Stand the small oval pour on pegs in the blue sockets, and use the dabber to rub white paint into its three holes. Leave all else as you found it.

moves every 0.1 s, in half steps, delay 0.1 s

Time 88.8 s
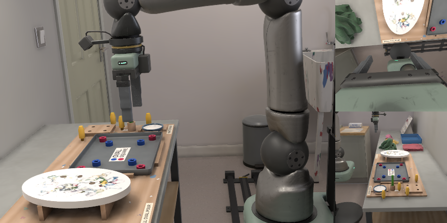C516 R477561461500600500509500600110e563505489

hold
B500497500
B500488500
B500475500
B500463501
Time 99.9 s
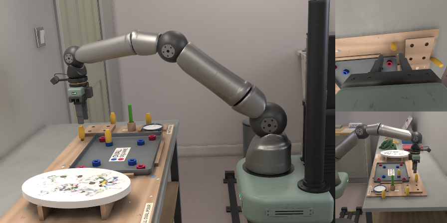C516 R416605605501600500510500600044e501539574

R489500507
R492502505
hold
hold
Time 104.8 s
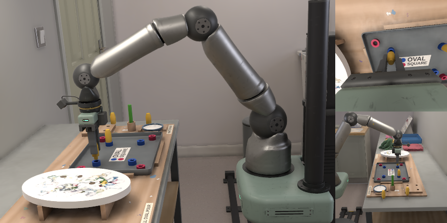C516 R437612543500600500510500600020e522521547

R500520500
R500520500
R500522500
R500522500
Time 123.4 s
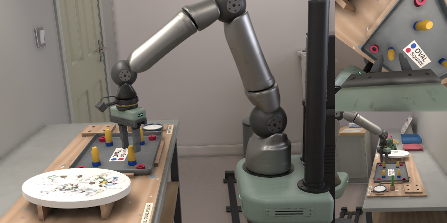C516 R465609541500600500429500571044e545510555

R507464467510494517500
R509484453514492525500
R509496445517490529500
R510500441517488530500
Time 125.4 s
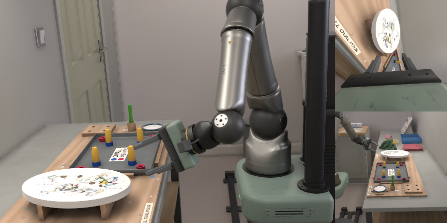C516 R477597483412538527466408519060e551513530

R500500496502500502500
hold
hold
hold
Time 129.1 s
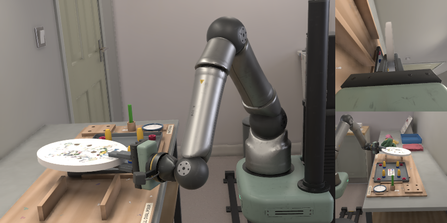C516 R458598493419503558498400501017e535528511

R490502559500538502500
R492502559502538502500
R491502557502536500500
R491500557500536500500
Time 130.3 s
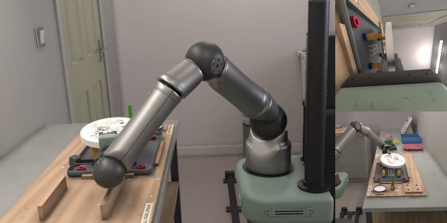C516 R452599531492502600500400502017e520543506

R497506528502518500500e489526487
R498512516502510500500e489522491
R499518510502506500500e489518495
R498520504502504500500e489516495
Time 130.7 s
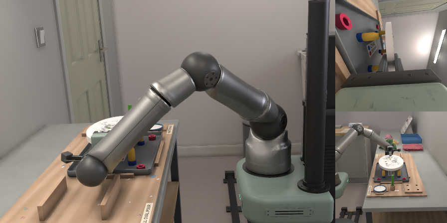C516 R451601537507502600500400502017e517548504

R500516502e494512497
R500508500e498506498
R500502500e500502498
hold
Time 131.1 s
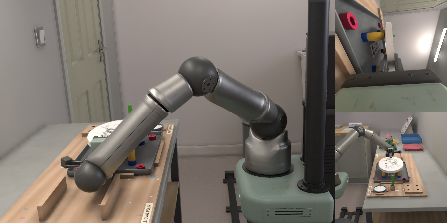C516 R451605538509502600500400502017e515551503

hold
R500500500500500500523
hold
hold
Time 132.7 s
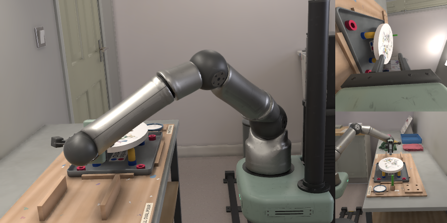C516 R450591527509522597502403522040e522544502

R507500598462500504500
R508504602462500504500
R510506604462500504500
R510508602462500504500
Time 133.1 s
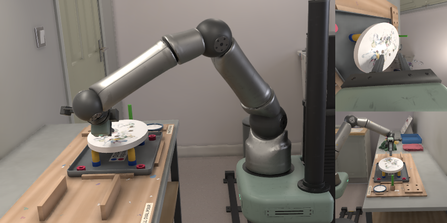C516 R451590548508549587504413549040e528527519

R510506602462500504500
R508506600462500504500
R508506600462500504500
R508504600462500504500
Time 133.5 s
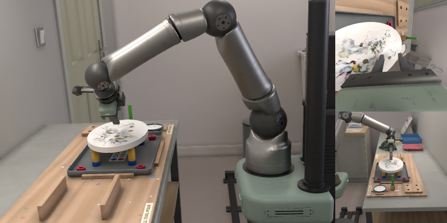C516 R453592571506572569506431572040e534517537

R510504600462500504500
R510504600462500506500
R508502600462500506500
R508502600464500503500
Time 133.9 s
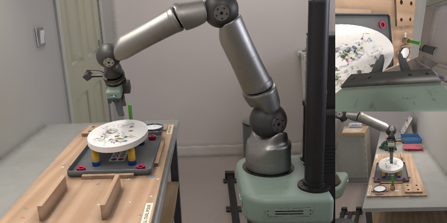C516 R455593590504588548507452587040e538512552

R507502598464500503500
R509502598462500504500
R509500592466500503500
R506502578470500503500
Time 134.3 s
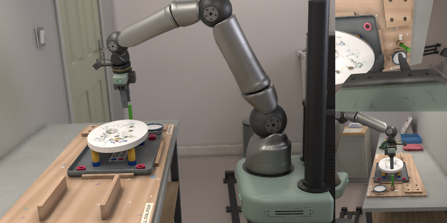C516 R457593615501598518509482598040e534514564

R503500554478500502500
R503500532488500501500
R501500512
R501500506498500500500
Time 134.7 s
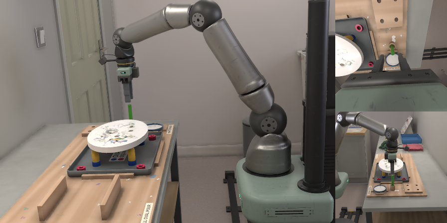C516 R458593627500600501509499600040e528517573

hold
hold
hold
hold
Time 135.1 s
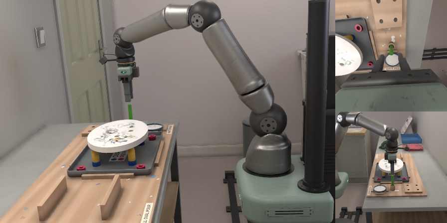C516 R458593628500600500509500600040e528518574

R502512502
R502526502
R500542500
R500554500
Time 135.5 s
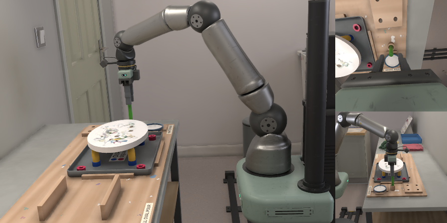C516 R458596628500600500509500600040e527518574

R500554500
R500544500
R500530500
R500518502
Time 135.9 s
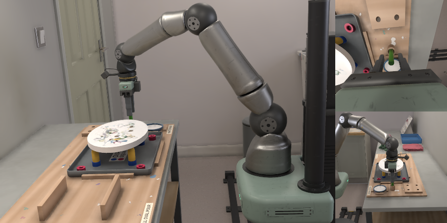C516 R458608628500600500509500600040e525520575

R500508500
hold
hold
hold
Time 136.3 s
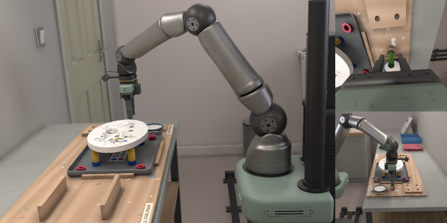C516 R458609628500600500509500600040e524520575

R500500502500500500460
hold
R500500500
hold
R500498500
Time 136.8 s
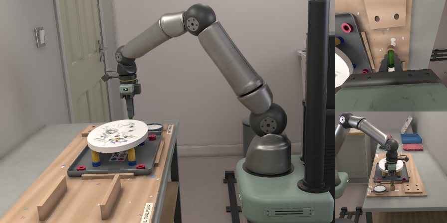C516 R458609628500600500509500600013e524520575

R500484500
R500468500
R500450500
R504440500
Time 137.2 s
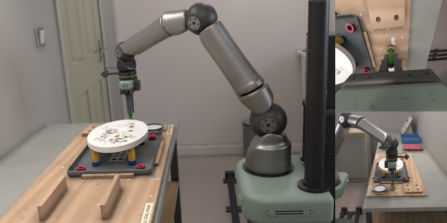C516 R458604628500600500509500600013e525519575

R518456498
R536486497
R558514494
R574528493
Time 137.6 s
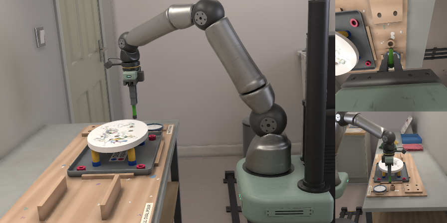C516 R463598628500600500509500600013e530516573

R568532493
R550528495
R530522497
R516518498
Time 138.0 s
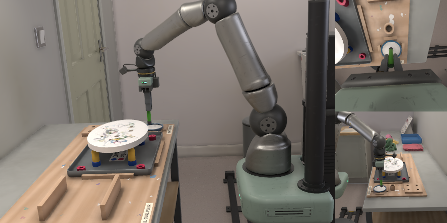C516 R476604627500600500509500600013e540512572

R506516499
R504514500
R502508500
hold
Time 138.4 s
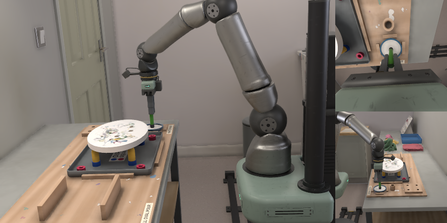C516 R478607627500600500509500600013e540512572

hold
R500488500
R500468500
R498438498
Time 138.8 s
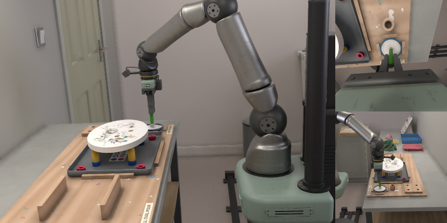C516 R478605627500600500509500600013e540512572

R495418492
R489420471
R479436446
R468462423
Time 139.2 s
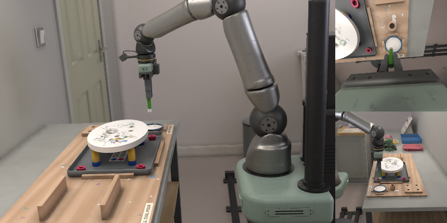C516 R476589622500600500509500600013e546510570

R463484409
R460494403
R460496403
R460496403
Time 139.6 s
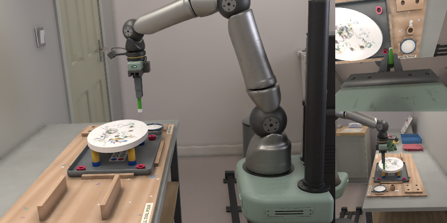C516 R468585602500600500509500600013e549508565

R463496405
R465496413
R471496426
R479498450
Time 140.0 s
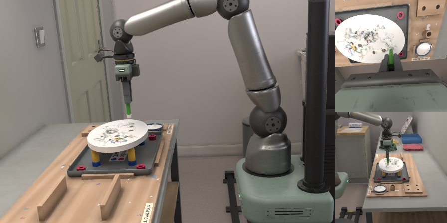C516 R461584582500600500509500600013e547509562

R489498471
R495500486
R497500494
hold
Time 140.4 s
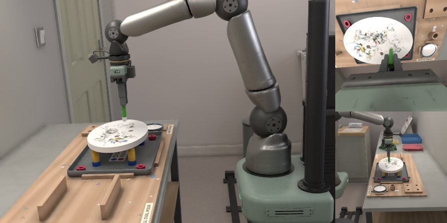C516 R458584576500600500509500600013e546509560

hold
R500500500
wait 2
R510508499
R520516500
R520518500
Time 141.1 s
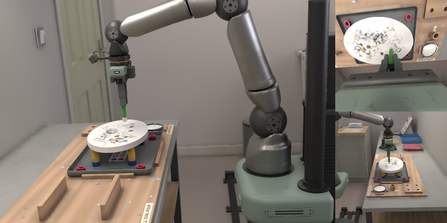C516 R458584576500600500509500600013e547509560

R514520499
R508518499
R502514500
R502510498
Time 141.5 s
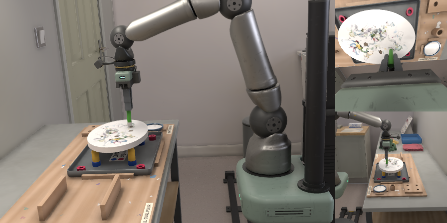C516 R462588576500600500509500600013e549508560

R505504493
R510504495
R510504499
R507504505
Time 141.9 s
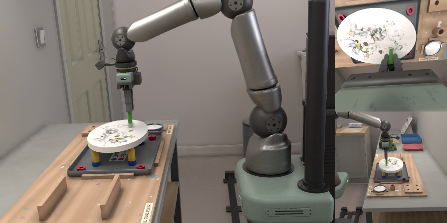C516 R463589575500600500509500600013e550508560

R503504508
R497504508
R493504507
R490504501
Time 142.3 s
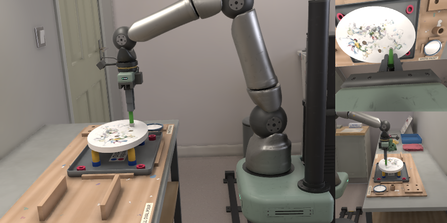C516 R464589576500600500509500600013e550508560

R491502495
R495492492
R501482488
R505482469
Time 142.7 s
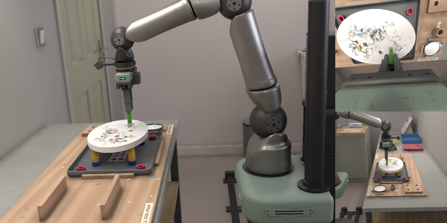C516 R462589576500600500509500600013e549508560

R506492453
R504504455
R503512472
R503516486
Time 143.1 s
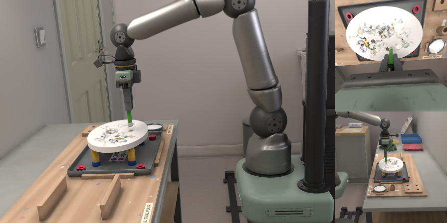C516 R464587568500600500509500600013e551508559

R499516494
R496510496
R495504494
R497504492
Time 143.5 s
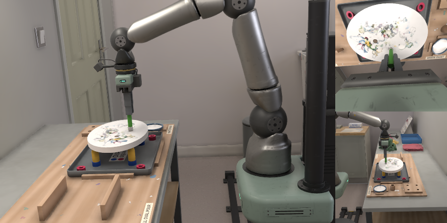C516 R464589566500600500509500600013e551508559

R501504490
R505504493
R510504499
R509504505
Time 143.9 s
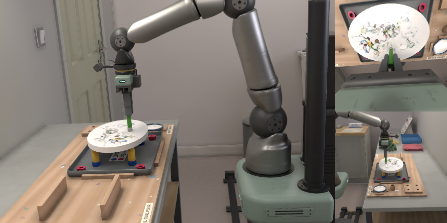C516 R464589564500600500509500600013e551508559

R505504508
R497504508
R493502509
R492492505
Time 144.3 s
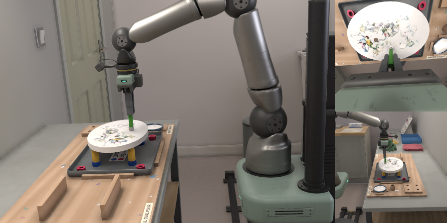C516 R465589565500600500509500600013e552508559

R494482497
R484484477
R468492463
R464498455
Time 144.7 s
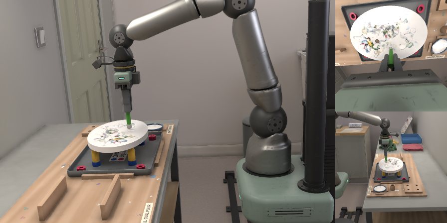C516 R463587565500600500509500600013e550508558

R466502457
R475508470e476508482
R484512483
R495514492
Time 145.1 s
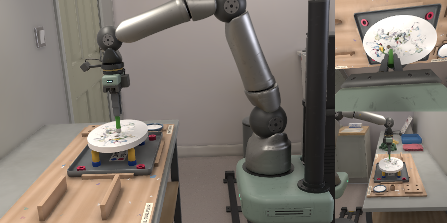C516 R455587555500600500509500600013e544510555

R498514498
R496508500
R492504499
R492504497
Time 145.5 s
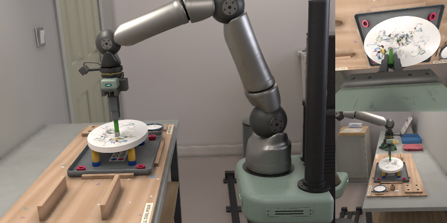C516 R454589554500600500509500600013e542510554

R495504492
R499504492
R505504493
R508504497
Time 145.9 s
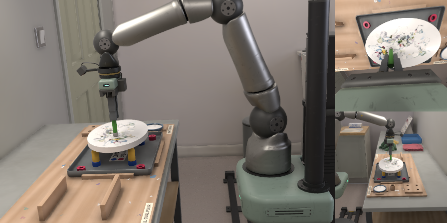C516 R453589553500600500509500600013e541511554

R508504501
R505504506
R503504510
hold
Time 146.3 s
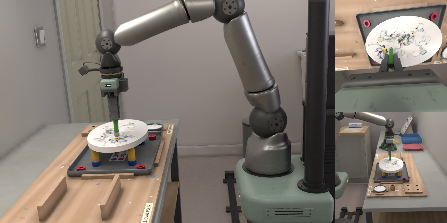C516 R454589553500600500509500600013e543510554

hold
hold
R501490508
R502476518
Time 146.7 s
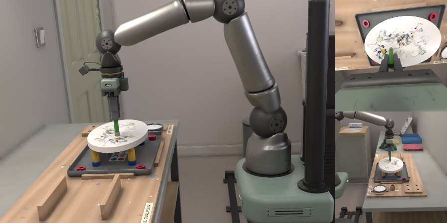C516 R454589554500600500509500600013e543510554

R502474544
R503482572
R505492594
R506500604
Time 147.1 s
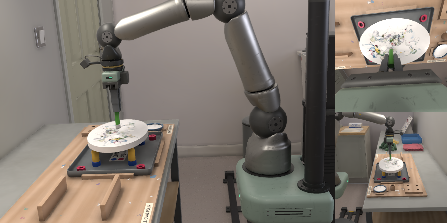C516 R455585563500600500509500600013e543510557

R504502608
R505502610
R507502610
R504502608
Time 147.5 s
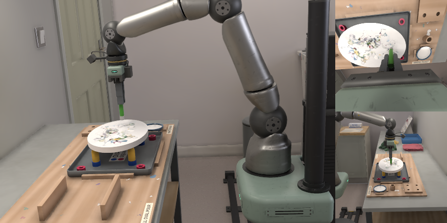C516 R456585587500600500509500600013e541511562

R504502608
R504504608
R506508606
R506518600
